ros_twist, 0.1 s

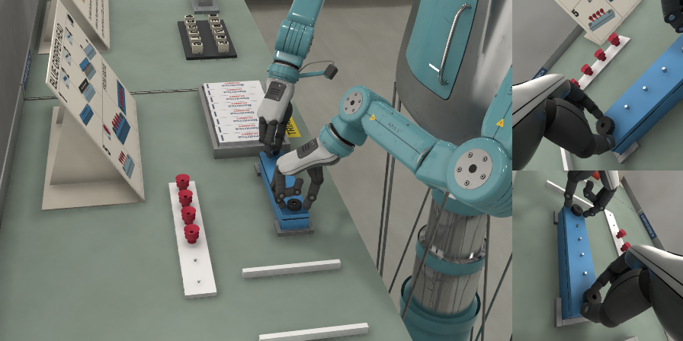R 365 -133 59, 0 0 -100, 62 79 0, 11, tips 16 29 124, 16 65 125, 6 45 62. L 364 59 58, 0 0 -100, -99 10 0, 16, tips 14 -26 124, 16 -70 125, 7 -45 69. Base. Camera 645 1083 805, -17 -82 -54, -98 18 3

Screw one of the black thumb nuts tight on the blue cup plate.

right_twist: {linear: {x: 0.000, y: 0.000, z: 0.000}, angular: {x: 0.00, y: 0.00, z: 0.00}}
right_gripper: {position: 0.000}
right_thumb: {thumb_x: 0.000, thumb_y: 0.000, thumb_z: 0.000}
right_index: {index_x: 0.000, index_y: 0.000, index_z: 0.000}
right_middle: {middle_x: 0.000, middle_y: 0.000, middle_z: 0.000}
left_twist: {linear: {x: 0.000, y: 0.000, z: 0.000}, angular: {x: 0.00, y: 0.00, z: 0.00}}
left_gripper: {position: 0.000}
left_thumb: {thumb_x: -0.001, thumb_y: -0.057, thumb_z: -0.012}
left_index: {index_x: -0.003, index_y: 0.049, index_z: -0.011}
left_middle: {middle_x: 0.000, middle_y: 0.000, middle_z: 0.000}
cmd_vel: {linear: {x: 0.000, y: 0.000}, angular: {z: 0.00}}
